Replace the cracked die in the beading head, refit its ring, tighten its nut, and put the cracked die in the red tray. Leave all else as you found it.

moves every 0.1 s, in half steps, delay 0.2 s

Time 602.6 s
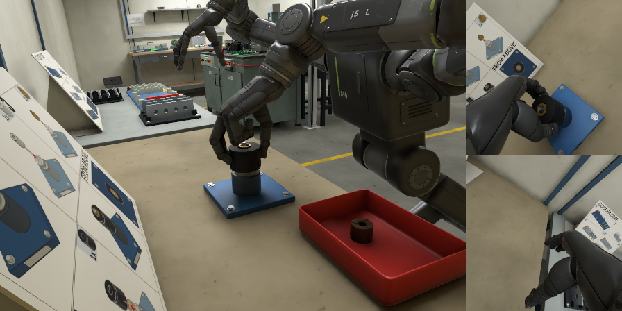C520 R481523485500600500401500483096t515488623i521606624m504606625r487607622l472604602e513500564 L505555393500600499600500491048t517485625i524422626m505423625r490459558l478459553e587505337

L500498500502590501500
L500498500502590501500
L500498500500594500500t500458486m501520494r500499499
L500498500501598498500e445496510
L500498500501604498500
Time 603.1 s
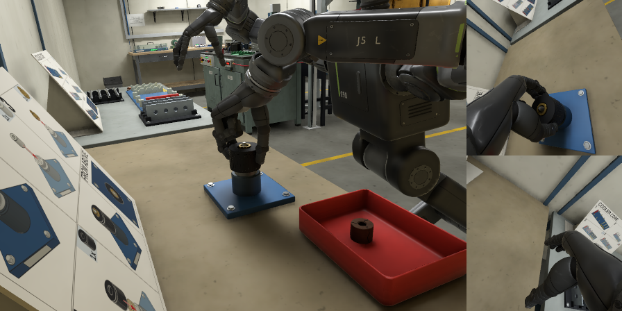C520 R481523485500600500401500483096t515488623i521606624m504606625r487607622l472604602e513500564 L505555392499600499563500422048t517485625i524422626m505422625r490458557l478458551e586509336

L500498500502610499500
L499498502502614499500
L499498502501614498500e401476546
L499498502501614498500
L499498502499614498500e413466559
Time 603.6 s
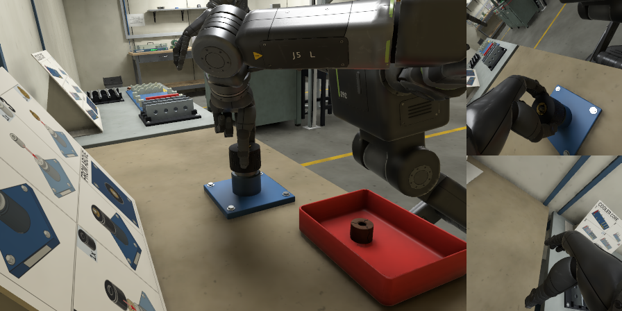C520 R481523485500600500401500483096t515488623i521606624m504606625r487607622l472604602e512500564 L505555392499600500472500404048t515484625i524422626m507422626r490458556l478458551e566506342

L499498502499614498500
L499498502499614498500e429468564
L499498502499612498500e442468561
L501498502498612499500e458460557
L501498502498600499500
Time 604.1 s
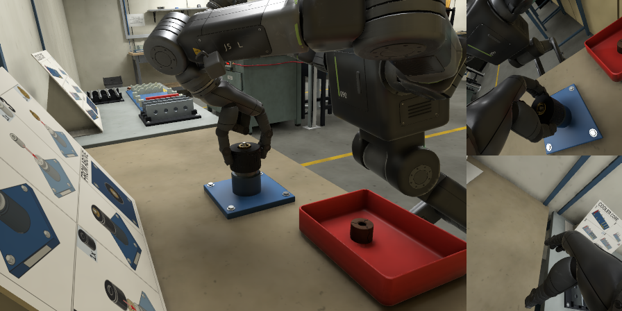C520 R481522485500600500401500483096t515488623i521606624m504606625r487607622l472604602e513499564 L505555392500600501404500471048t514484624i524422626m507421626r490458556l478458551e548498356

L501498502499580498500
L501498502499550498500t505459486m499522493r500499500
L501498502498522499500
hold
hold
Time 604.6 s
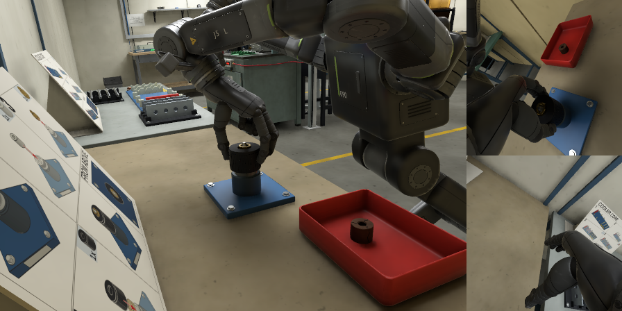C520 R481523485500600500401500483096t515488623i521606624m504606625r487607622l472604602e513499564 L505555392501600500405500530048t514484624i524422626m506422626r490457556l478458551e544494362

L501498502500498500500t503470493i498516497m500516496
L501498502500496500500t501491499i499505499m500505499
L502498501500490500500t500501500i500499500m500499500
L502498501500480500500t500501500i500499500m500499500
L502498501500460500500t500501500i500498500m500499500
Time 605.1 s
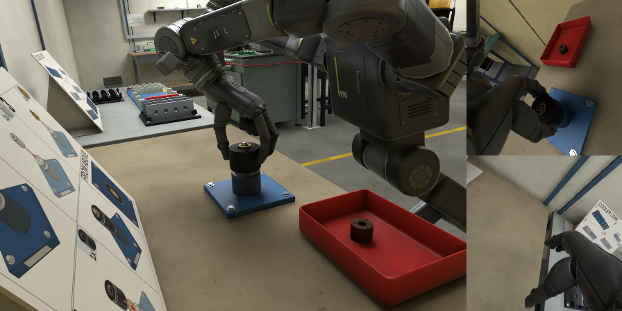C520 R481523485500600500401500483096t515488623i521606624m504606625r487607622l472604602e513499564 L505555392500600500404500527050t514486625i524420626m506420626r490457556l478458551e544494362

L502498501500440500500t500502500i500498500m500498500
L502498501500416500500t501507500i500494500m500494500r500501502l500501501
L502498501502398501500t501508500i500492500m500491500r500503503l500502504
L502498501502390501500t501505500m500494500r500502506l501503504
L502496499500388500500i499499500m500499500r500500504l501501505
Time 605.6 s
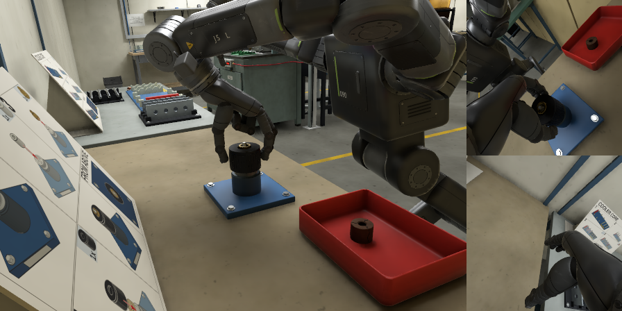C520 R481523486500600500401500483096t515488623i521606624m504606625r487607622l472604602e513499565 L505555393500600500405500468063t514492625i524414626m506414626r490458558l478459552e548496358

L504496499500388500500t500499500m500502500r500500503
L504498501499388502500i500502500r500500502l500500503
L504498501501388502500r500500502
L502496501501388502500r500500502l500500502
L502496501502388501500r500500502
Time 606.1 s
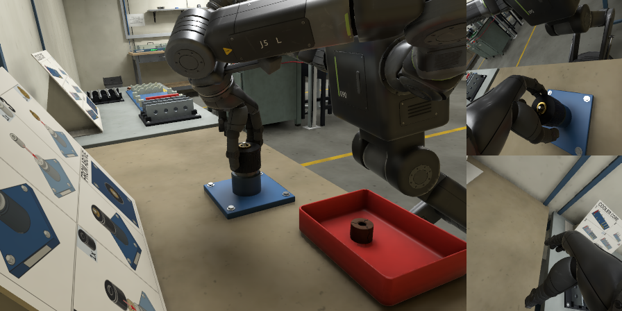C520 R481523485500600500401500483096t515488623i521606624m504606625r487607622l472604602e513499565 L505555392500600500475500403065t515493625i524413626m506413626r490459563l478461558e566497345

L501498502500388500500r500500502
L503498503499394502500m500501499
L503496505499402502500
L501496504499412502500e546454513
L501496504499420502500e531418537
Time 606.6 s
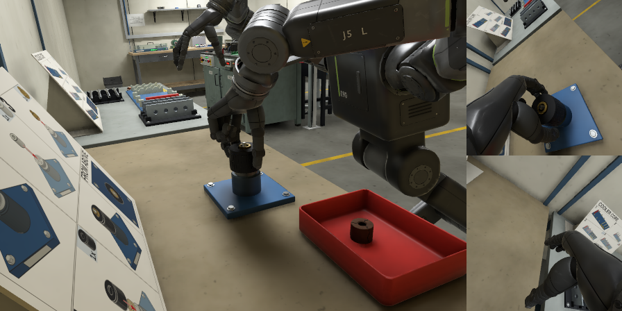C520 R481523485500600500401500483096t515488623i521606624m504606625r487607622l472604602e513499564 L505555392500600500564500423064t515493625i524413626m506414625r490459566l478461559e587495340

L501496502500424500500
L503496503500428500500
L503496503500436500500e489376603
L503498503500440500500e479398600
L501498502500442500500e478442567
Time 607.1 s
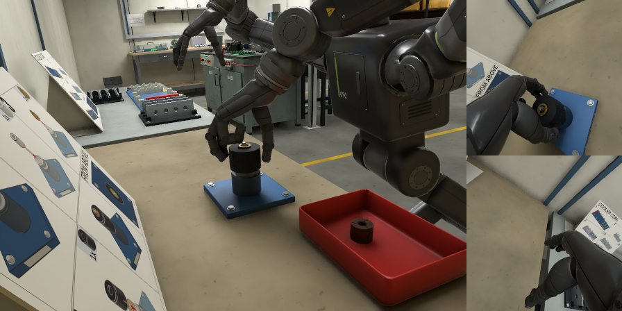C520 R481522485500600500401500483096t515488623i521606624m504606625r487607622l472604602e512500564 L505555392500600500598500478064t515493625i524413626m506414625r490459566l478461559e591469356

L502500501500432500500e475486522
L500498500500418500500e462510496
L500498500499406502500e442520493
L500498500499396502500e421524501
L499498502500388500500e403530507
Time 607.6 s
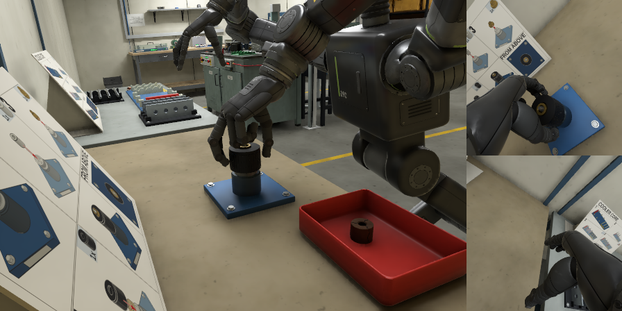C520 R481523485500600500401500483096t515488623i521606624m504606625r487607622l472604602e513499564 L505555392500600499591500542064t515493625i524413626m506414625r490459566l478461559e582464363

L499498502500388500500e397540507
L501498502500386500500e397554505
L504500501500388500500e406564503
L504500501501396498500e420562503
L504500501502414499500e442554501
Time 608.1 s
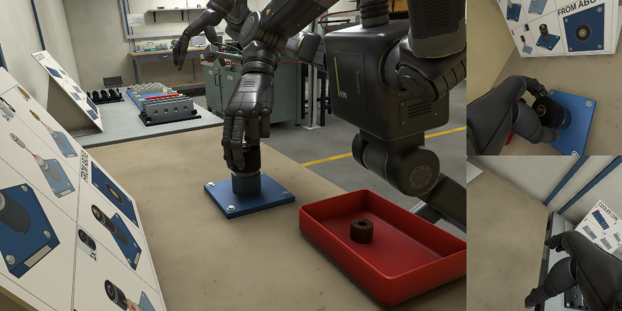C520 R481523486500600500401500483096t515488623i521606624m504606625r487607622l472604602e512500564 L504555392499600499515501599064t515493625i524413626m506414625r490459566l478461559e557476365

L504500501502440499500e463540498
L504498501501470498500
hold
hold
L502500501500500500500
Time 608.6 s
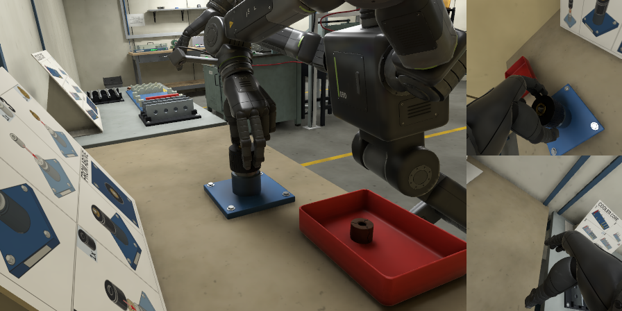C520 R481522485500600500401500483096t515488623i521606624m504606625r487607622l472604602e513499564 L505555392501600500470501595064t515493625i524413626m506414625r490459566l478461559e549484365

hold
Li500501500m500502500
Lt500494500i500507500m500507500
L502498501500504500500t500489500i500511500m500512500
L502498501500510500500t500489500i500511500m500512500
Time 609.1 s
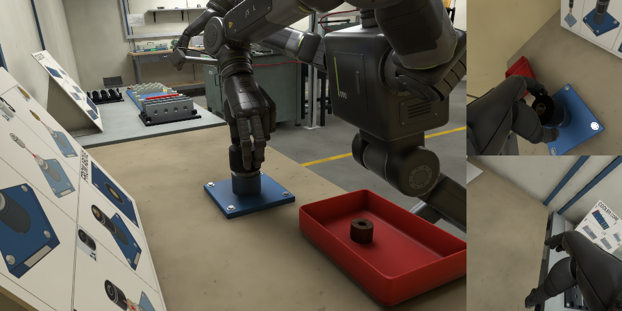C520 R481523486500600500401500483096t515488623i521606624m504606625r487607622l472604602e513500564 L505555392501600500470501595062t515492625i524415626m506416625r490459566l478461559e549484365

L502496501502518501500t500490500i500510500m500499500
L502498501502534501500t501490499i499505499m500505499
L502498501499554502500t502474494i498512497m500513496r500500497l501500498e523504475
L502498501499578502500t503461488i497519496m499521494
L502498501500600500500t503460488i498520496r500500497l501500497
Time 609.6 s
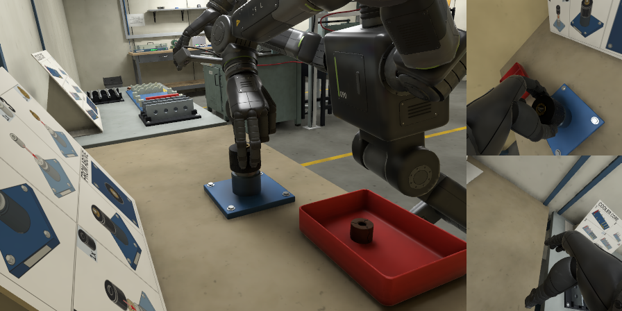C520 R481523486500600500401500483096t515488623i521606624m504606625r487607622l472604602e513499564 L505555392500600500494500600049t515486625i524422625m506421625r490459565l478461559e552483362

L502496499500610500500t503459486i498523495m500523493r500500497e572528434
L502498499500610500500l501500498
L502498499500612500500m500522493r500500497l500500498
L502498501500612500500
L502498501502610501500t502458486r500500497l500500498e593578438
